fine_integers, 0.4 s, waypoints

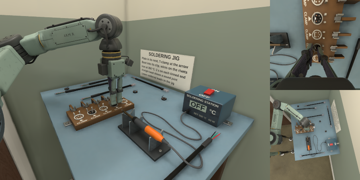R 589 61 54, 0 0 -100, 8 100 0, 14. Base. Camera 325 -343 283, 62 68 -38, 74 -68 0
58867,6099,5364,1207,31368,21,1431,0,0,0

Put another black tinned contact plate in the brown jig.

63055,4838,8636,-396,31469,54,3600,-38,-57,-2
